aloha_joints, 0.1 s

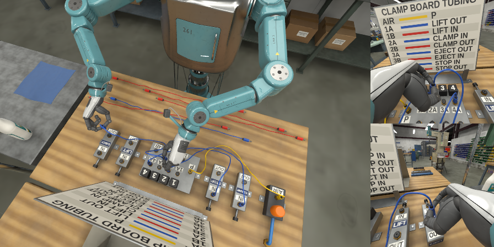R joints 81 52 -95 95 29 -40 122, 629 -240 125, 38 52 -76, 83 -56 3, 3, tips 19 34 107, 18 58 108, 6 45 63. L joints 83 22 -88 74 41 -48 102, 671 50 154, 23 -52 -82, -93 -36 -3, 2, tips 19 -34 107, 18 -58 108, 6 -45 62. Torso joints 370. Base. Camera 788 177 806, -39 -14 -91, -33 94 0
[1.449, 0.388, -1.538, 1.300, 0.717, -0.841, 1.785, 0.02, 0.019, -0.034, 0.107, 0.018, -0.058, 0.108, 0.006, -0.045, 0.062, 1.412, 0.905, -1.661, 1.650, 0.502, -0.700, 2.124, 0.03, 0.019, 0.034, 0.107, 0.018, 0.058, 0.108, 0.006, 0.045, 0.063, 0.370, 0.000, 0.000, 0.000]

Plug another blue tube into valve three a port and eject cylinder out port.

[1.312, 0.298, -1.490, 1.152, 0.540, -0.664, 1.953, 0.00, 0.021, -0.057, 0.090, 0.023, -0.037, 0.092, 0.006, -0.045, 0.062, 1.285, 0.891, -1.599, 1.591, 0.350, -0.608, 2.284, 0.00, 0.019, 0.046, 0.100, 0.020, 0.047, 0.102, 0.006, 0.045, 0.063, 0.371, 0.000, 0.000, 0.000]
